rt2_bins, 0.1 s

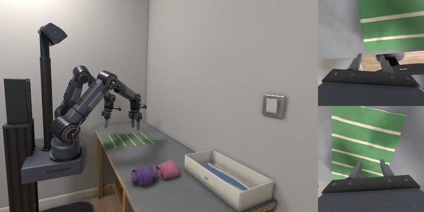R 527 33 872, 8 10 -99, 28 -96 -8, 55. L 347 218 853, -12 6 -99, -24 -97 -3, 55. Base. Camera 65 -1225 1231, 46 88 -14, 89 -46 4

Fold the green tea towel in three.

0 124 124 128 125 128 142 128 128 127 129 128 129 126 128 128 128 128
